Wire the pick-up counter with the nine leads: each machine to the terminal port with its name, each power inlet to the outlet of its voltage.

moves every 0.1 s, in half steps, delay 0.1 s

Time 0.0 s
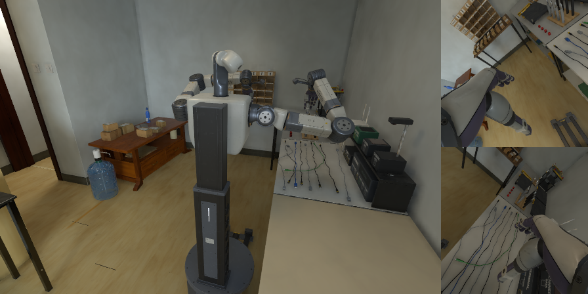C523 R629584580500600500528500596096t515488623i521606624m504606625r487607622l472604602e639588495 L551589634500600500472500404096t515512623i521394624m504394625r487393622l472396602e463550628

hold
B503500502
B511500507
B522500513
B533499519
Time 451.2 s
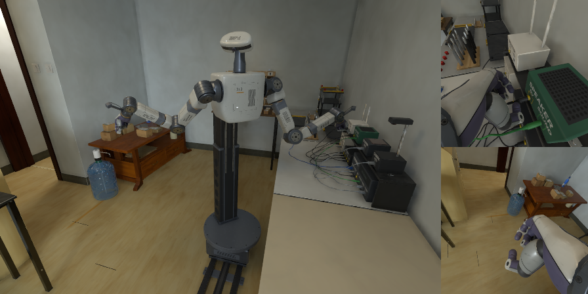C523 R346615564472594482445500583011t517528606i517566608m507543574r490540566l479539559e431612596 L721632620556581483473498404012t517472606i517434608m506457574r490460566l478460559e613630585

L477488509
L492496502
hold
hold
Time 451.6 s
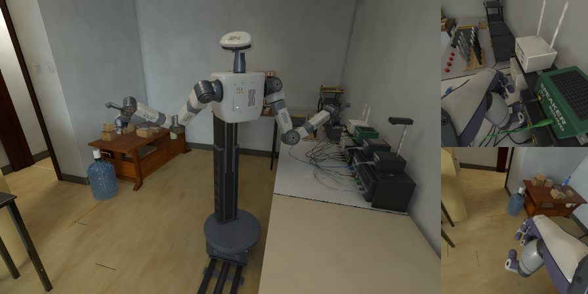C523 R346615564472594482445500583011t517528606i517566608m507543574r490540566l479539559e431612596 L716630621556581483473498404012t517472606i517434608m506457574r490460566l478460559e612631585

hold
Lt500501502i499499503
Lt501507510i498490512
Lt500522517i497475517
Lt499533515i499467512
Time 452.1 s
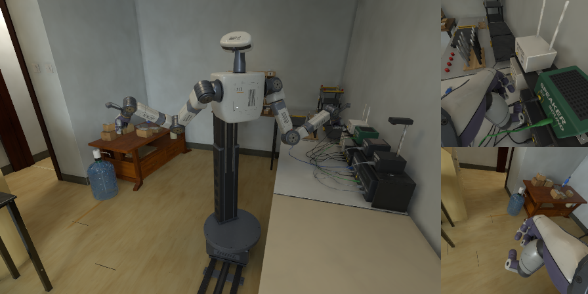C523 R346615564472594482445500583011t517528606i517566608m507543574r490540566l479539559e431612596 L716630621556581483473498404026t518481617i515421621m506457574r490460566l478460559e612631585

Lt500532506i501474503
Lt498519499i501486498
hold
hold
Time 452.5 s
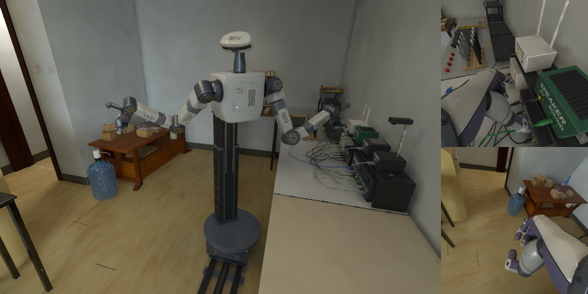C523 R346615564472594482445500583011t517528606i517566608m507543574r490540566l479539559e431612596 L716630621556581483473498404069t516511623i515396624m506457574r490460566l478460559e612631585

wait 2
L498502502t500498501i500501501
L488508513500492500500t500483502i500511502
L475518528500484500500
L461530547500474498500i500515501e469510500
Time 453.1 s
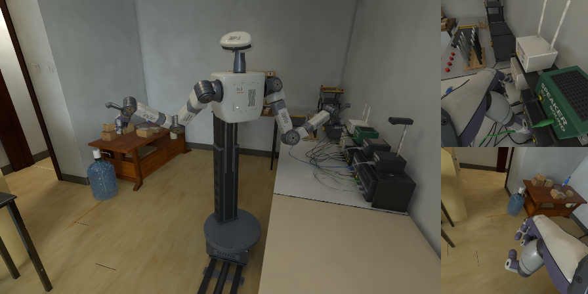C523 R346615564472594482445500583011t517528606i517566608m507543574r490540566l479539559e431612596 L715631623556581485477498403058t515503625i515401625m506457574r490460566l478460559e610631584

L448542564500466498500t500492499i500512500e464512501
L441546571502460498500t500490499i500510499e465512497
L439546572502458500500t500488500i500510500e470508494
L441546571502460500500t500488500i500512500
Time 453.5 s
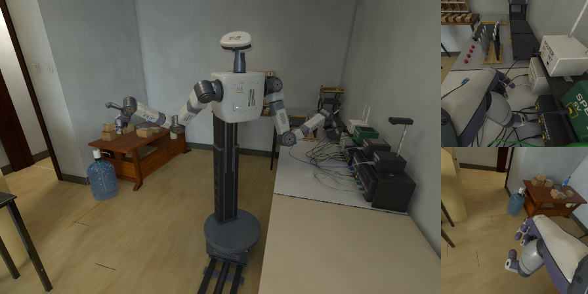C523 R346615564472594482445500583011t517528606i517566608m507543574r490540566l479539559e431612596 L706638634559580497497498400040t515491624i515415625m506457574r490460566l478460559e605633584

L441546571500460500500t500490500i500512500
L441548571500460500500t500492500i500510500
L441546571502458500500t500498500i500505500
L443548571502458500500t500497500i500504500
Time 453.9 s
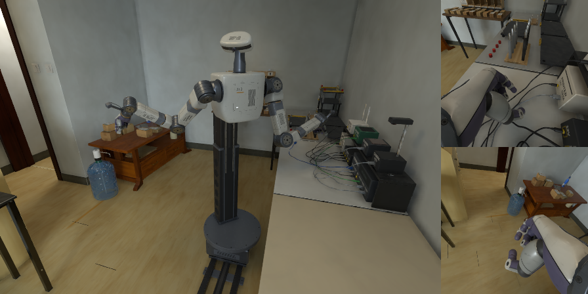C523 R346615564472594482445500583011t517528606i517566608m507543574r490540566l479539559e431612596 L694648650558580514525498403020t515478624i515429625m506457574r490460566l478460559e600634583

L443546571502460500500t500496499i500506499e498504513
L443546571502460500500t502478494i503522493m500500498r500500497l501500498e502504518
L442546573502458500500t500492498i500508498m500499500r500500499l501500500e508504521
L443546573500458500500t500504501i499493501
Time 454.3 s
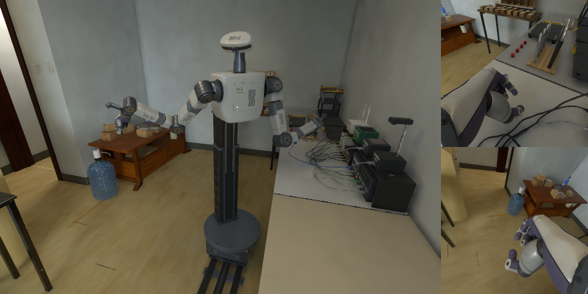C523 R346615564472594482445500583011t517528606i517566608m507543574r490540566l479539559e431612596 L680658667551579533555500416000t516465622i517444622m506457573r490460565l479460558e600635586

L443546573500460500500t499511503i498486504m500500501r500500501
L445546570502460500500t499508502r500500501
L445544570502460500500
L456534556500468500500
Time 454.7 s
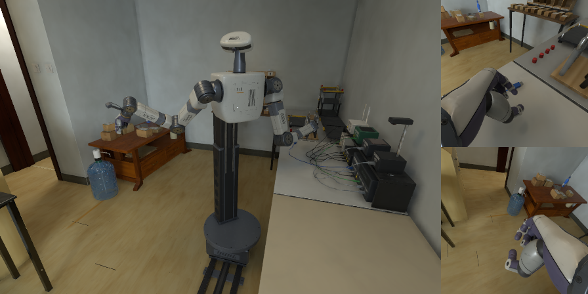C523 R346615564472594482445500583011t517528606i517566608m507543574r490540566l479539559e431612596 L669667680541579545574499433013t515473624i516433625m506456574r490460566l479460559e603635590

L470524541500478500500
L484514520500488502500
hold
hold
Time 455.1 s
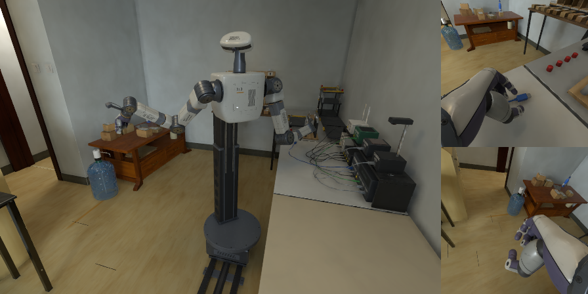C523 R346615564472594482445500583011t517528606i517566608m507543574r490540566l479539559e431612596 L662672689533579552584500447015t515474624i515432625m506457574r490460566l479460559e606635595

hold
hold
L498510511t500499500i499501500
L494522522
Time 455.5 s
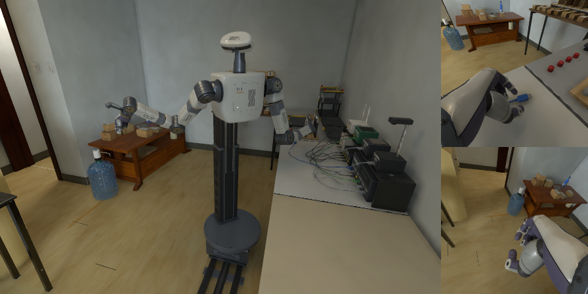C523 R346615564472594482445500583011t517528606i517566608m507543574r490540566l479539559e431612596 L662673690533579552585500447015t515474624i515432625m506457574r490460566l479460559e606635596

L490532533500502498500i500501500
L493538534
L493534526500502500500
L498528511
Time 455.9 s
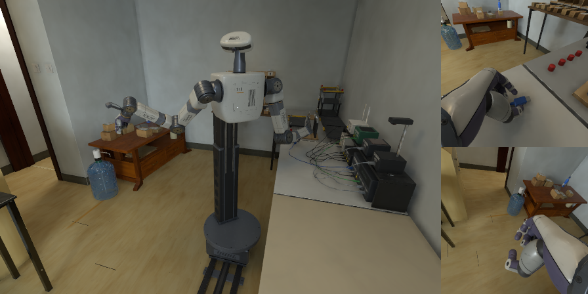C523 R346615564472594482445500583011t517528606i517566608m507543574r490540566l479539559e431612596 L660679696534579552584500446014t515474624i515433626m506457574r490460566l479460559e606636600

L498518502
L500512500
L500506500
hold
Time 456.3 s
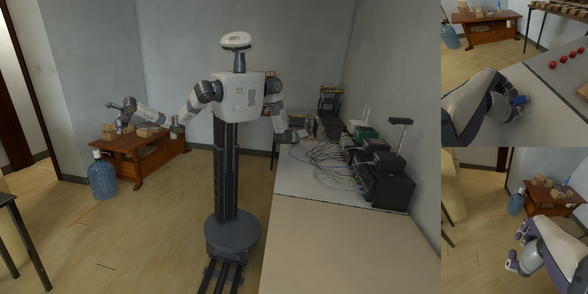C523 R346615564472594482445500583011t517528606i517566608m507543574r490540566l479539559e431612596 L660683697534579552584500446013t515474624i515433626m506457574r490460566l479460559e605636602

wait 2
Lt500495500i500505500
hold
Lt500495500i500506500
Lt500496500i500506500
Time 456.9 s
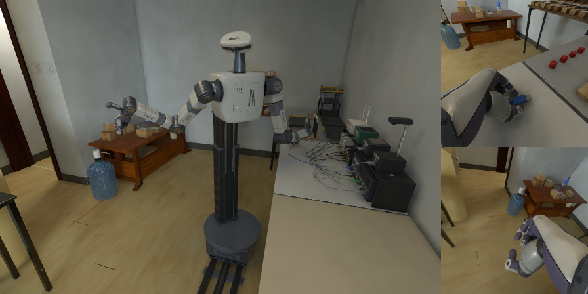C523 R346615564472594482445500583011t517528606i517566608m507543574r490540566l479539559e431612596 L660683697534579552584500446008t515470624i515436626m506457574r490460566l479460559e605636602

Lt500496500
Lt500495499i501507498
Lt502484494i503517493m500500497r500500497l500500498
Lt503474489i505526488
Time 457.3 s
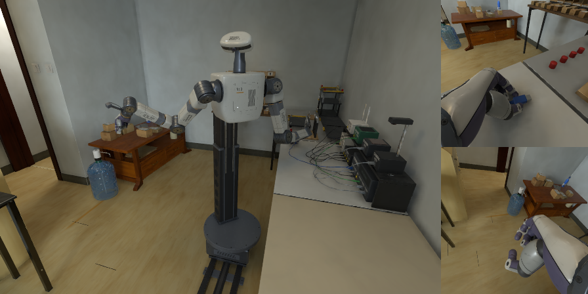C523 R346615564472594482445500583011t517528606i517566608m507543574r490540566l479539559e431612596 L660683697534579552584500446005t515468625i515440626m506457574r490460566l479460559e605636602

Lt503471487i505527487m500500497r500500497l500500497
L500496500t503470488i505527487m500500497r500500497
L500488500t503471488m500500497r500500497l501499498
L500478500m500500497r500500497l501499498
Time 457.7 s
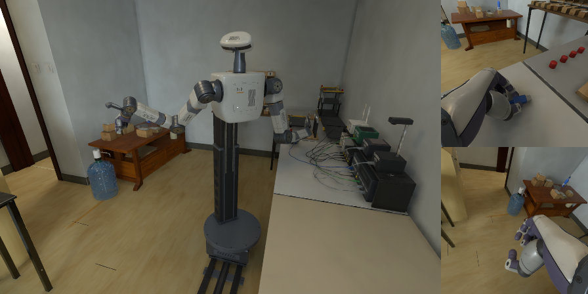C523 R346615564472594482445500583011t517528606i517566608m507543574r490540566l479539559e431612596 L660683697533579552584500446003t515467624i517441625m506456570r490460563l479460556e605636602

L500472500t505471488m500500497r500500497l500499498
L500470500
L500478500m500500497r500499497l500500498
L500488500
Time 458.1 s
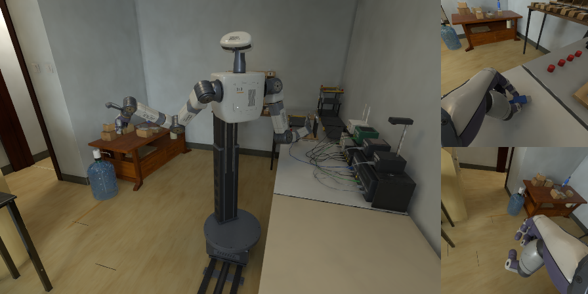C523 R346615564472594482445500583011t517528606i517566608m507543574r490540566l479539559e431612596 L660678696534579552584500446003t514467624i517441625m506456567r490460559l479459554e606636600

L500496500m500500497l500499498
hold
Lm500499498r500499499
L500498500500502500500
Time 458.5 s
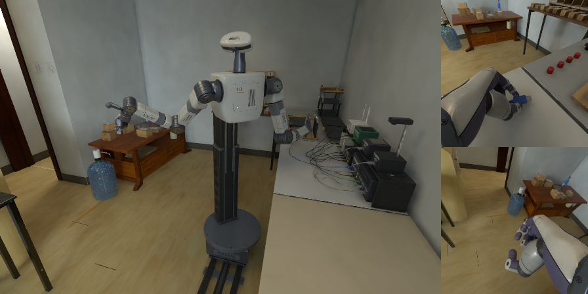C523 R346615564472594482445500583011t517528606i517566608m507543574r490540566l479539559e431612596 L660676696534579552584500446003t514467624i517441625m506456563r490459557l478458552e606635600

L503486495500508500500
L506468491500514500500t506471488r499499499l500500499
L511446482500524500500
L514430477500532500500e465508487
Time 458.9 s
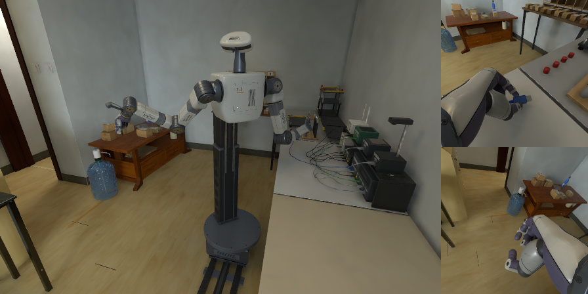C523 R346615564472594482445500583011t517528606i517566608m507543574r490540566l479539559e431612596 L661672695537579549580500440003t515467624i517441625m506455563r490458556l478458551e604636599

L517422472500536500500
L517426474500538500500
L523434473502538500500
L529444474502538500500
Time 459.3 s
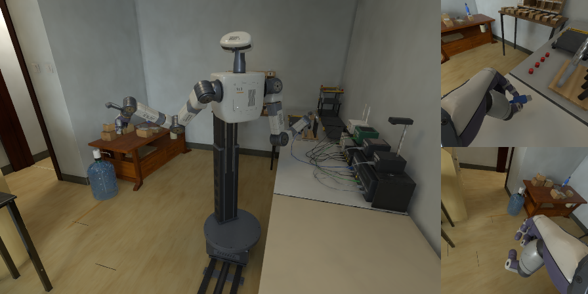C523 R346615564472594482445500583011t517528606i517566608m507543574r490540566l479539559e431612596 L666655688549579537559500420003t515467624i517441625m506455563r490458556l478458551e596638597

L533452471500538500500
L533454473500540500500e477504525
L531452473500540500500e478504531
L531452473500538500500e484504534
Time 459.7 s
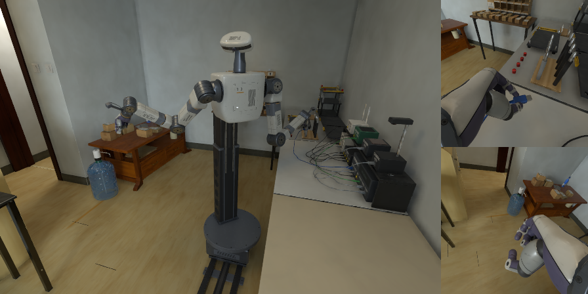C523 R346615564472594482445500583011t517528606i517566608m507543574r490540566l479539559e431612596 L672646683557579524538501408003t515467624i517441625m506455563r490458556l478458551e593638599

L533454471500538500500
L535454472500540500500
L541456471500538500500
L551460469500538500500
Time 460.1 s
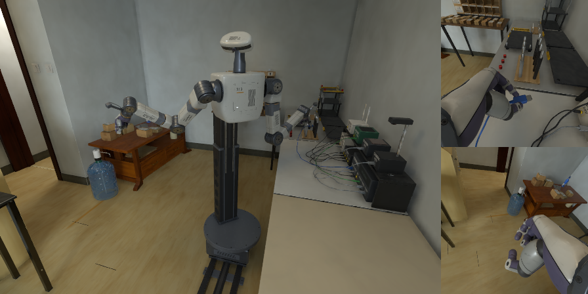C523 R346615564472594482445500583011t517528606i517566608m507543574r490540566l479539559e431612596 L679637676561579508512501401003t515467624i517441625m506455563r490458556l478458551e591639606

L568470464498536500500
L584476460498534500500
L594484460500530500500e550486533
L597492464500526500500
